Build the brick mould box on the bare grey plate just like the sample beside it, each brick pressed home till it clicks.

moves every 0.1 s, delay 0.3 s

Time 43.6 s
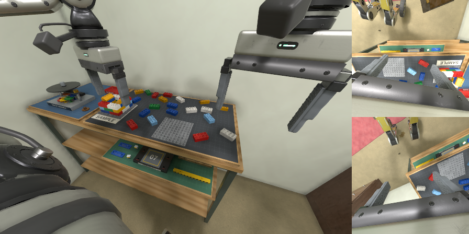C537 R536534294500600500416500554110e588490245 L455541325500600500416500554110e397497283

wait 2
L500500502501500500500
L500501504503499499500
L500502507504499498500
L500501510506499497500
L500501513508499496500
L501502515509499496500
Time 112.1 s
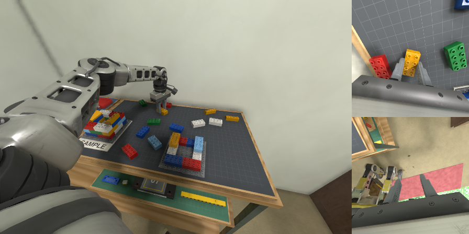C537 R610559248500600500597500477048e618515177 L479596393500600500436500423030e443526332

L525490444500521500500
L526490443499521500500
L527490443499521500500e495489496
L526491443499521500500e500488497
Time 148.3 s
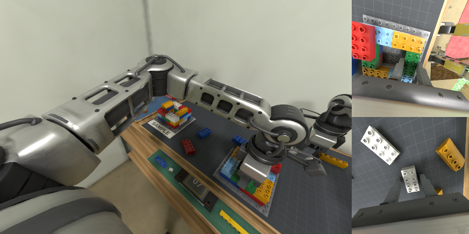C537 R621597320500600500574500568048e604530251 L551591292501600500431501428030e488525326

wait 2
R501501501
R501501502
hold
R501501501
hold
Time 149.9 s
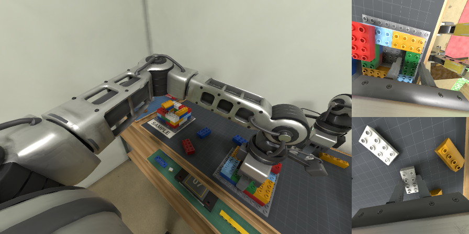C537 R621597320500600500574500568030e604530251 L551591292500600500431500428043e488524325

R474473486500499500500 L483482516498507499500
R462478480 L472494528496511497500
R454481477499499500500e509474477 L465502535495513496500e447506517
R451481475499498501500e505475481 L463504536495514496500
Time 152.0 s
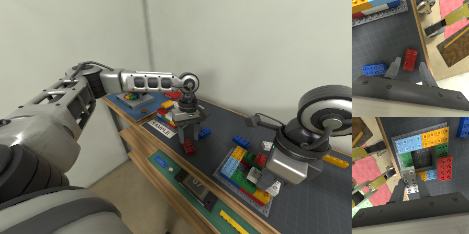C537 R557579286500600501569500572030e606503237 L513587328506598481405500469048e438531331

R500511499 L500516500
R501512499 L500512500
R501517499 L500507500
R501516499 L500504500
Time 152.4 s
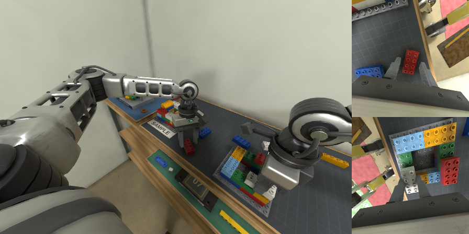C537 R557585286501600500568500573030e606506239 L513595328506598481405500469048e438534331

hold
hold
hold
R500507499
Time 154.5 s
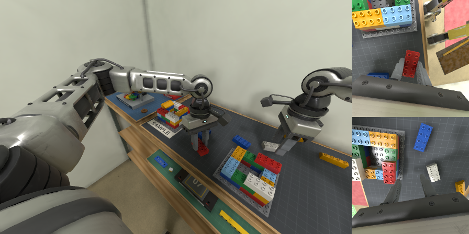C537 R589581318499600499537501593048e603516248 L527585315510598483413500451030e450528333

R512508512 L530491470500486499500
R504503504500499499500 L521494479500490500500
L511498489
L503500497500498499500
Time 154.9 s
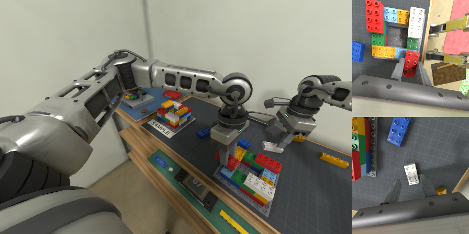C537 R599588328499600500526501597048e596525257 L543579299514598486428500431030e467522331

hold
hold
R500500500
hold
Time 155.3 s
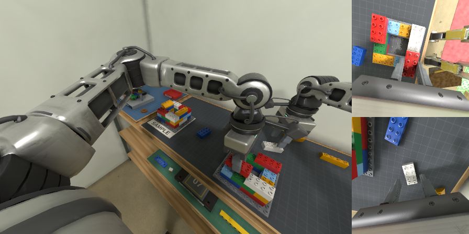C537 R599588328500600500525501597048e596525257 L546579297515598487431501427030e471521331

hold
hold
R499500500
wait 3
R500509499 L499506500499500501500
R500518499 L499511500
R501520500 L500512500499499500500
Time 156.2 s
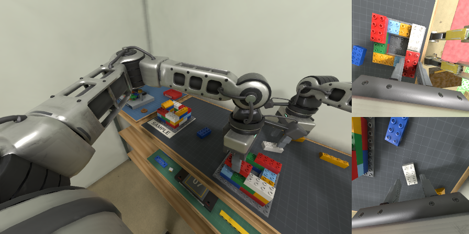C537 R599588328500600500525500597048e596525257 L546579297515598487431501427030e471522331

R500517501 L501509499
R499511500 L501508499
R500507500 L501508499
L499512500
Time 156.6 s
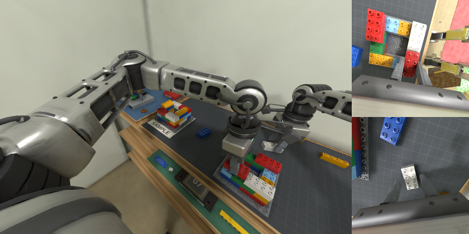C537 R599595328500600500525500597048e596529257 L546583297515598486432499427030e471524331

R500501500 L498516500
L498517500
hold
hold
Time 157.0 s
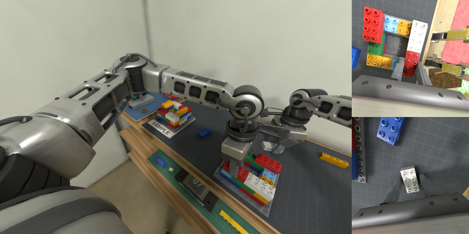C537 R599597328500600500525500597048e596530258 L546586297516598486432501427030e471526332

hold
hold
R501500501
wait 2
L499507500
R501501501500499500460 L500501500500500502513
R500501501500499500460 L500500500
R500500500500500500463
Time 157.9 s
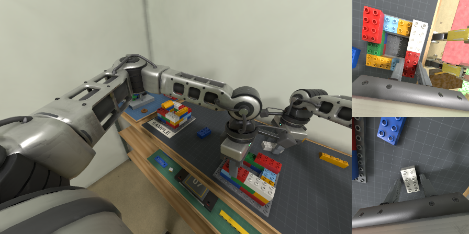C537 R599597328500600500525500597048e596530258 L546586297516598486432501427030e471526332

hold
R500500500 L499497500
L498485501
R499498500 L494472504500500500505
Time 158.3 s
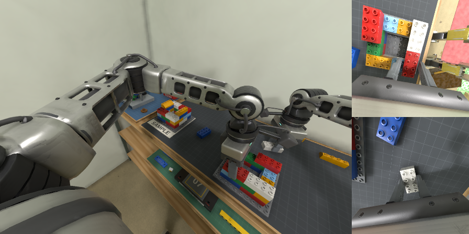C537 R599597328500600500525500597030e596530258 L546586296515598486432500427043e471525331

R497487499500501500500 L478472512501500501500
R491475497500504500500 L461479521503500502500
R476472491500510500500 L452485526503500503500e453490501
R461475486500515500500 L451487527503500504500
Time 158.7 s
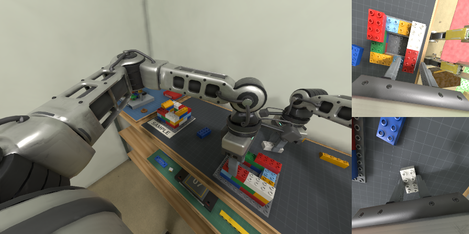C537 R599596328500600500525500597030e596529257 L543578298514598486432500427048e466521332

R455477483500517500500e503473491 L450488527503500504500
R453479483500518500500e498474494 L450489527503500503500
R452484483500519501500e496479496 L450488527503500503500
R454490484500518501500 L450488527503500504500
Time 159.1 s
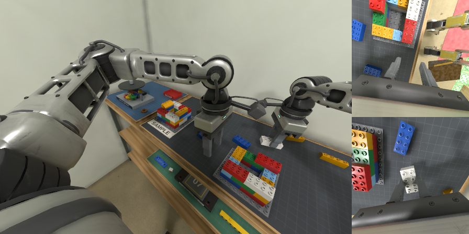C537 R586585324500600500541500591030e599518253 L523571309510599491432500427048e444519331

R464497487499515501500 L450488527503500504500
R475502491499511500500 L450488527503500504500
R487503496 L451488527503500504500
R496501499 L454489526503500503500
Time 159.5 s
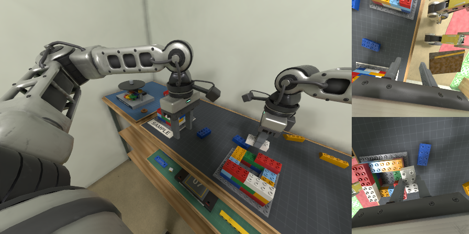C537 R567578316500600500564500577030e596510252 L501566320506600495432500427048e424521325

R500500500500500501500 L463491521502500503500
L474493515502500503500
L487497508
L496499503
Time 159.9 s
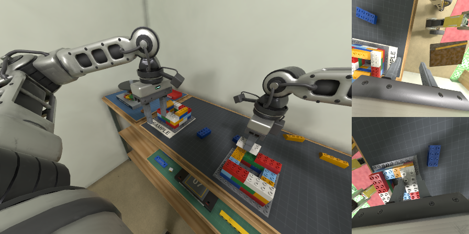C537 R562579315500600500569500572030e596510253 L480560331502600499432501427048e410525317

L499500501500500500500
hold
hold
hold
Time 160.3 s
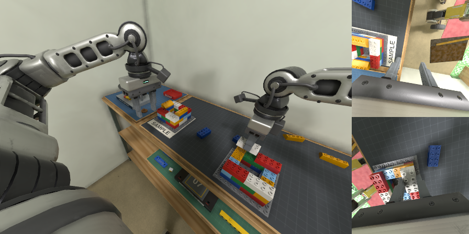C537 R562579315500600500569501572030e596510253 L475559334500600500432500427048e408525315

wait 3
R500506499500499499500
R500512498
R501512498
R502509498
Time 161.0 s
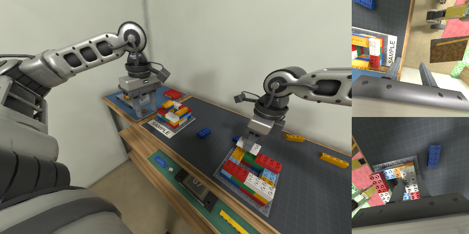C537 R562580315500600500569500573030e596510253 L475559334500600500432500427048e408526315

R501508499
R501508499
R500513499
R500518498
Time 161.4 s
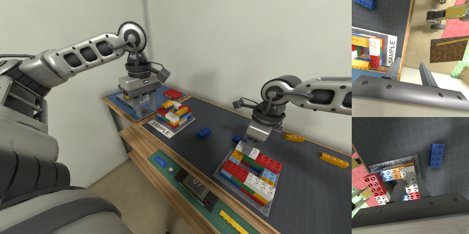C537 R562585314500600500568500573030e596512253 L475559334500600500432500427048e408526315

R500520498 L501501501
hold
hold
hold
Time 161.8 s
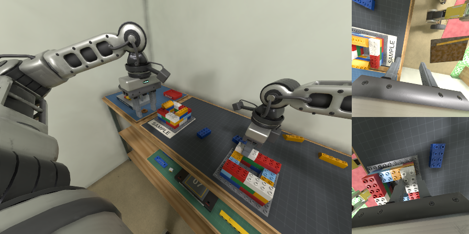C537 R563586314501600501568499573030e597513254 L475559334500600500432500427048e409526316

R500508499
R500498500
R500495500
R500495501499500499500
R500499501500500499500
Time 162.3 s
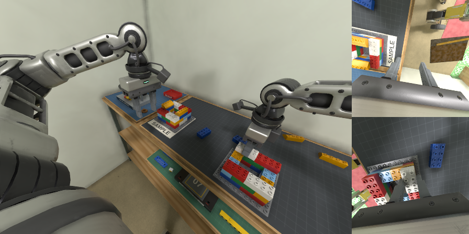C537 R562585314500600501568499573030e597513253 L475559334500600500432500427048e408526316

hold
R500504500
R501507499
R501513499
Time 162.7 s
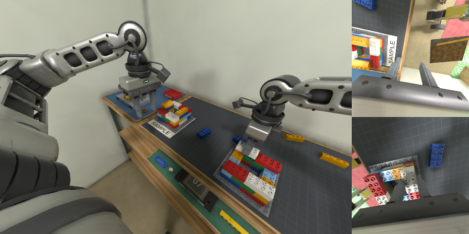C537 R562584314501600499568500573030e596512253 L475559334500600500432500427048e408525315

R500517498
R500518498
R500516498
hold
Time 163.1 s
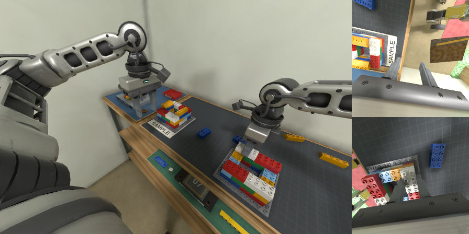C537 R563586314501600501569499573030e597514254 L475559334500600500432500427048e409526316

hold
R500508499e498500501
R500502499499499500513
R500500500
hold
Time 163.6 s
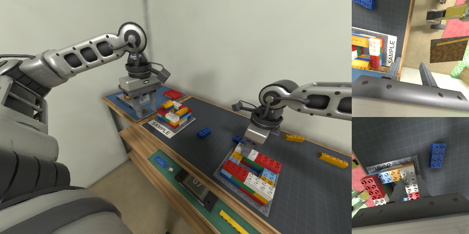C537 R562586314501600500569499573030e596513254 L475559334500600500432500427048e408526316

R500498500
R500497500
R500487501
R502478505500502500505
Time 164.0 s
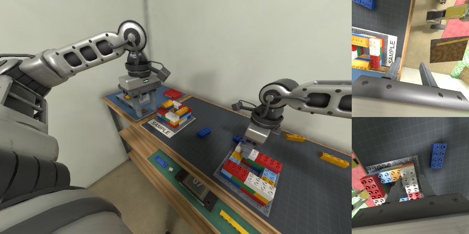C537 R562586314501600500568499573043e596512253 L475559334500600500432500427048e408525316

R508483519500506500500
R514495534500510501500
R516509540500511501500
R514518537500511500500
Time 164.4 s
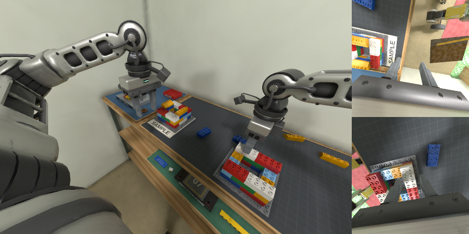C537 R564579318501600500571499571048e594511254 L475559334500600500432500427048e409525316

R510521526501508500500
R507517516501505500500
R504510508
hold
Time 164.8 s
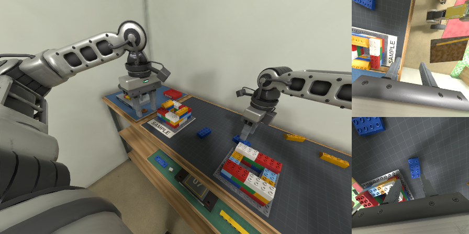C537 R570585333500600500581500559048e585520263 L475559334500600500432500427048e409525315

hold
hold
R500509500
R500518500
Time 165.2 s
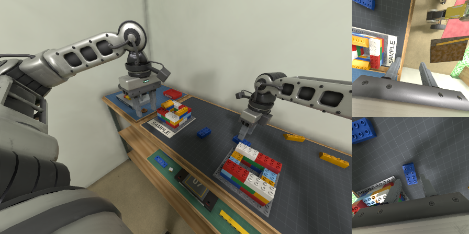C537 R570587335500600500582500557048e584522265 L475559334500600500432500427048e408525316

R500520500
R500517500
R500512500
R500507500500500500460
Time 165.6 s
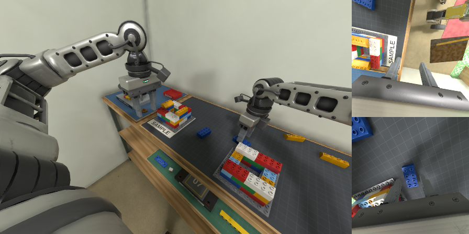C537 R570593335500600500582500557048e584525265 L475559334500600500432500427048e408525315

R500503500500500500460
R500501500500500500469
hold
R500499500
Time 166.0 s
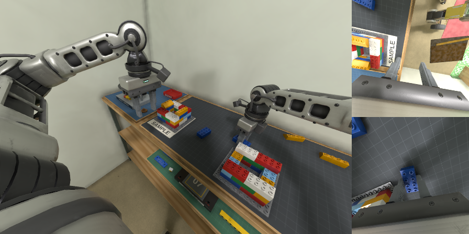C537 R571597335500600500582500557030e584527265 L475559334500600500432500427048e408525316

R500487498500502500500
R500473494500506500500
R500464485499514500500
R499464476498522499500e514467483
R499471469498527499500e516467480
R498481465497530500500
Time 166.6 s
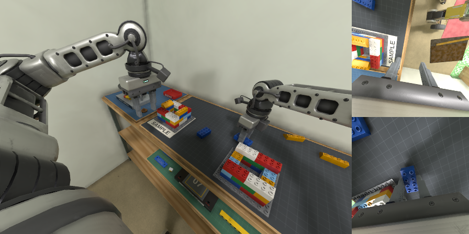C537 R571589333500600500586500551030e587520262 L475559334500600500432500427048e408525316

R498490463497533500500
R498496463497534500500
R498499462497535501500
R497500462497535501500
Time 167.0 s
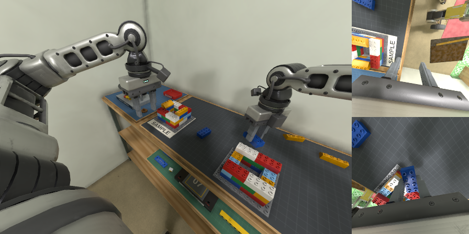C537 R570578319500600497599500512030e594508253 L475559334500600500432500427048e408525316

R497501463497534501500e511484476
R497501465497532502500
R498502473498526502500
R499504481498518501500
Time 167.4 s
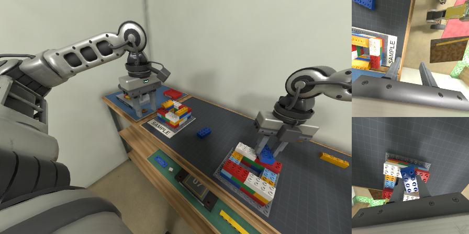C537 R569577302497600494592500460030e601501242 L475559334500600500432500427048e408525316

R499503491499509500500
hold
hold
R500504500
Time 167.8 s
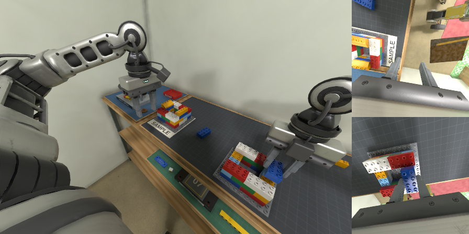C537 R568579291493599493573500431030e604498236 L475559334500600500432500427048e408525316

R500508500
R500507501
R501503501501499500500
R501503501505499496500
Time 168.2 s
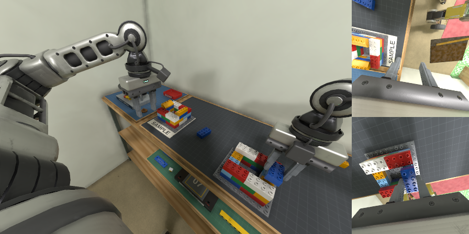C537 R568580291493599493572500431030e604499236 L475559334500600500432500427048e408525316

R500506500508500493500
R499508500
R500510500502500498500
R501515499
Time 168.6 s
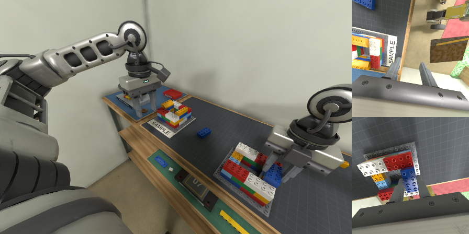C537 R568582292497600498573501432030e603498236 L475559334500600500432500427048e408525316

R500517498500500500500
R500517498
hold
hold
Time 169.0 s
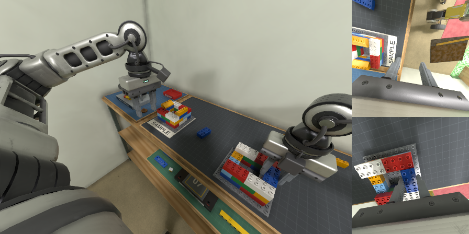C537 R569585292500600502573501431030e603498237 L475559334500600500432500427048e409525316

hold
R500507499
R500502500499500501513
R500500500
hold
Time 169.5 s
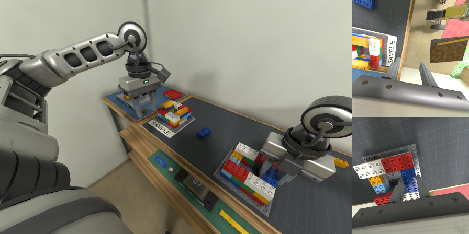C537 R569586292501600502573501431030e603498237 L475559334500600500432500427048e409526316

hold
R500497500 L502501500500498500500
R501485500 L515508504500490500500e510494507
R505473501500500500537 L529515507500481500500e521491514
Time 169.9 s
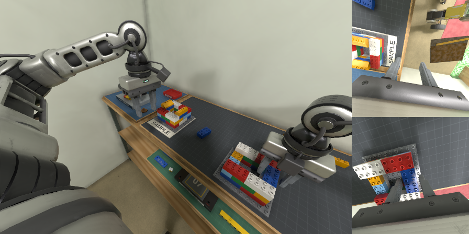C537 R568585292500600501573501431043e603498237 L475559334500600500432500427048e408525316

R523478506501499499500 L541520510500472500500
R542490511502498498500 L548523512500467500500
R552500513503498497500 L552525512500465500500
R554505514503498497500e515517492 L552526512500464500500
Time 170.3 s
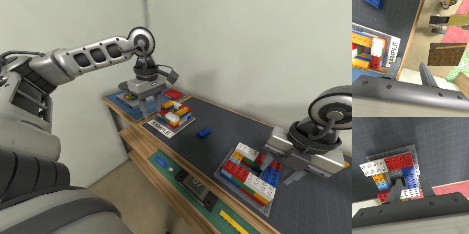C537 R570578292500600501573501432067e604496233 L484563336500600500448500414048e417523321

R555507514503498497500e514520495 L552526512501464499500
R555510514503499497500 L552526512501464499500
R554510514503499496500 L552525513501464500500
R554510514503498496500 L550524512500466500500
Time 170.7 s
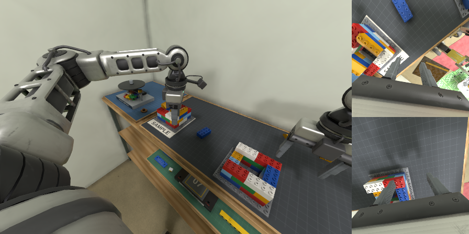C537 R593578298504600506575501434080e611503229 L506574342499600499499499400048e438522330

R554510514504498497500 L540519510500473499500
R554509514504498497500 L528514507501480499500
R553509514503498497500 L515507504501489499500
R550509514503498497500
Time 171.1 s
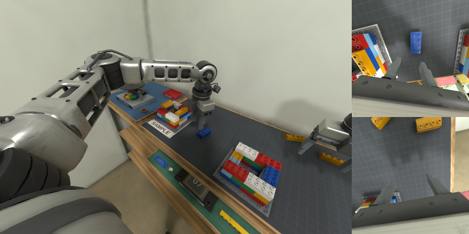C537 R617582305508599510577500436080e613511230 L528585347499600499549500413048e459525333

R539507512503499497500
R527504508502499498500
R513502505
hold
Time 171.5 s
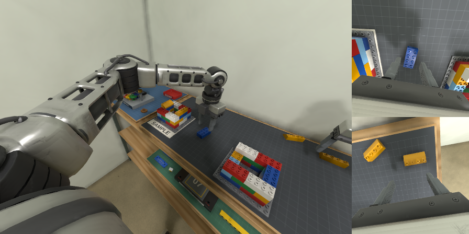C537 R640587310511598515578500438080e613519235 L533587349500600500561500420048e463526333

R500499501
R500499500
L500502500
L500510499
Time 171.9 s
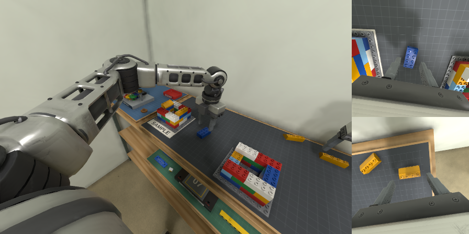C537 R645587312512598516579500439080e613521237 L533587349500600500560500420048e463526333

L499518499
L499519500e500504500
L499516500e501503500
L501511500
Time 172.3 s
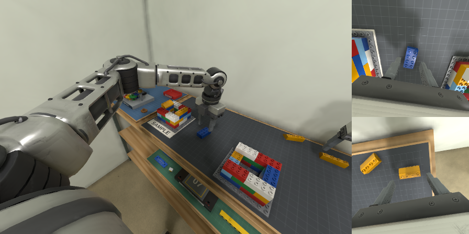C537 R645587312513598516579500439080e613521237 L533590348500600500560500420048e463528333

L501507500500500500460
L500503500500500500460
L499501500500500500460
L500500500500500500490
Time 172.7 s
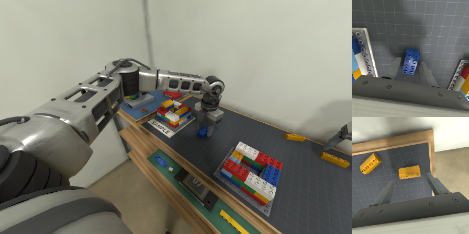C537 R645586312513598516579500439080e613521237 L533596348500600500560500420048e463529333

L500498499500500500490
L502486495500499500490
L505474489499498501500
L512471473499497502500
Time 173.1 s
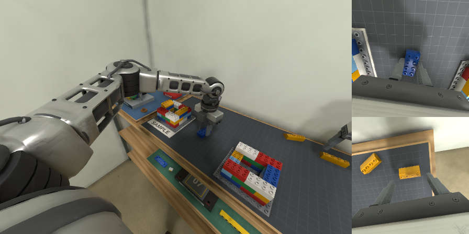C537 R645587312513598516579500439080e613521237 L533596348500600500560500420030e463529333

L518475458498496503500
L521478451498495503500
L522479450497494503500
L521483450497494503500
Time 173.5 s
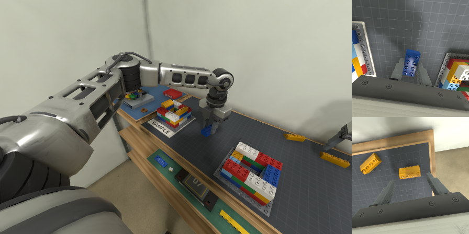C537 R645587312513598516579500439080e613521237 L538585337498600498564500423030e468523332

L521487451497494502500
L517495461498495502500
L512502473498497501500
L506503486
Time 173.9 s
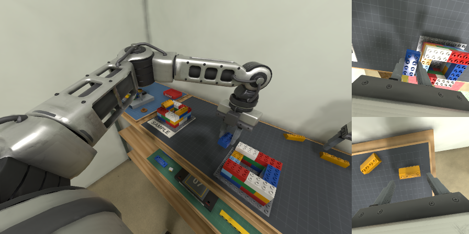C537 R645587312513598516579500439080e613521237 L547577315494600494571500429030e479519328

hold
L500500500500500500500
hold
R501501501 L500502501
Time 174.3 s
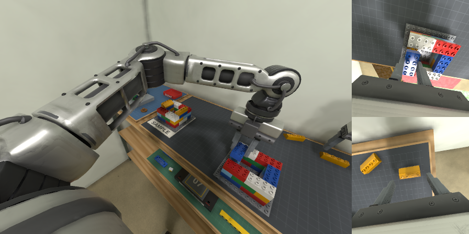C537 R645587312513598516579500439080e613521237 L551578308493599493572500431030e484519326

R502503504500502500500 L500506501
R503507506500504500500 L500509501
R503510506500504500500 L501507501501499500500
R503513504 L501503502
R502514502501501499500 L501503501504500496500
